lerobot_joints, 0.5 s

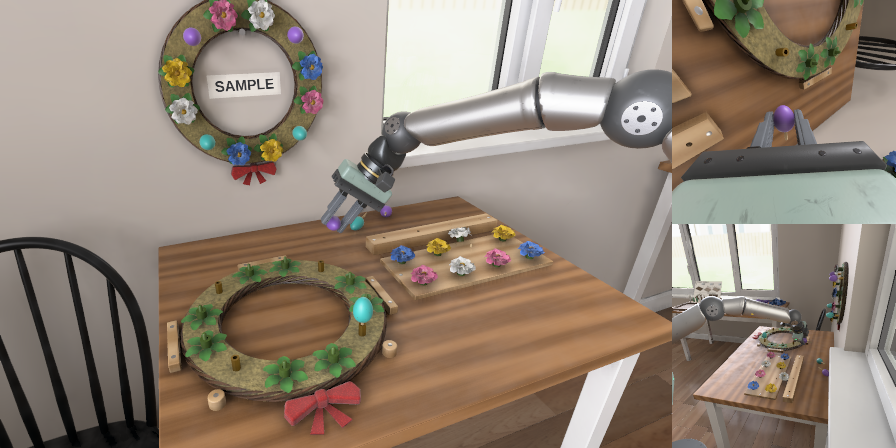R joints 5 59 -5 51 36 47 26, 840 -20 81, 49 31 -81, 63 52 58, 28. Torso joints 409. Base. Camera 483 645 454, 42 -79 -45, -88 -47 0
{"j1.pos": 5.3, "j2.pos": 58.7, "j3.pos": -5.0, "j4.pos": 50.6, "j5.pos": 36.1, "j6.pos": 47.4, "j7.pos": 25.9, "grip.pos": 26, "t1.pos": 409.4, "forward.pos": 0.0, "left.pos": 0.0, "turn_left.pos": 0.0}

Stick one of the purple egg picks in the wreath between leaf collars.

{"j1.pos": 10.9, "j2.pos": 60.2, "j3.pos": 2.3, "j4.pos": 51.0, "j5.pos": 52.2, "j6.pos": 53.7, "j7.pos": 37.1, "grip.pos": 0, "t1.pos": 409.7, "forward.pos": -0.1, "left.pos": -0.1, "turn_left.pos": 0.0}
